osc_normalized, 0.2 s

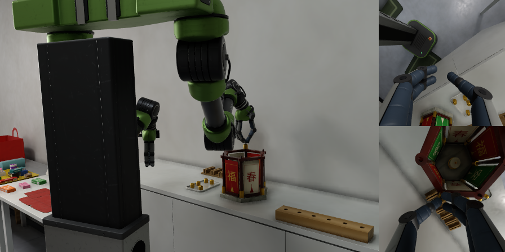R 715 -149 220, 2 -2 -100, -72 69 -3, 0, tips 0 -9 145, 12 7 146, -12 7 145. L 437 179 160, -9 -3 -100, 87 49 -9, 19, tips 0 19 145, 12 -18 147, -12 -18 146. Base. Camera -794 -595 509, 89 43 -14, 43 -90 -3

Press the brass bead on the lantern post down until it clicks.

[0.001, 0.000, -0.015, 0.000, 0.000, 0.000, 1.00, 0.000, 0.000, 0.000, 0.000, 0.000, 0.000, 0.000, 0.000, 0.000, 0.000, 0.000, 0.000, 0.000, 0.000, 0.000, 0.69, 0.000, 0.000, 0.000, 0.000, 0.000, 0.000, 0.000, 0.000, 0.000, 0.000, 0.000, 0.000]
